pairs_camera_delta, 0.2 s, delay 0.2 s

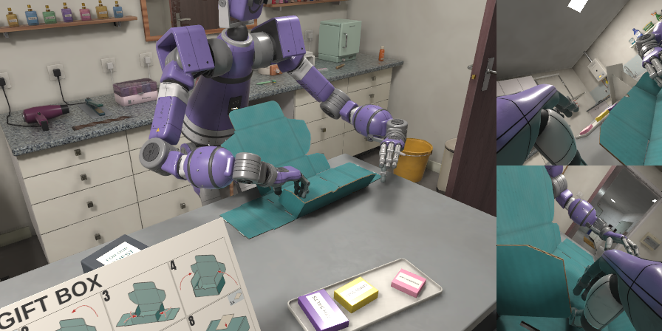R 130 90 1188, 32 75 58, 77 -56 31, 21, tips 16 31 122, 21 67 125, 3 67 125, -13 68 122. L 407 19 1203, -26 91 -32, 28 39 88, 96, tips 15 12 123, 21 -106 124, 4 -106 126, -13 -107 122. Base. Camera 1467, -3 -90 -44

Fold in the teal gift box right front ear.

R: position x=-1 y=+11 z=+5 rotation rx=+0.1 ry=-0.2 rz=+0.3 grip=+10 thumb thumb_x=-1 thumb_y=-10 thumb_z=+3 index index_x=+0 index_y=+0 index_z=+0 middle middle_x=+0 middle_y=+0 middle_z=+0 ring ring_x=+0 ring_y=+0 ring_z=+0 | L: position x=-47 y=+18 z=-14 rotation rx=+0.0 ry=+0.0 rz=+0.0 thumb thumb_x=+0 thumb_y=+0 thumb_z=+1 index index_x=+0 index_y=+0 index_z=+0 middle middle_x=+0 middle_y=+0 middle_z=+0 ring ring_x=+0 ring_y=+0 ring_z=+0 | base forward=+0 left=+0 turn_left=+0.0
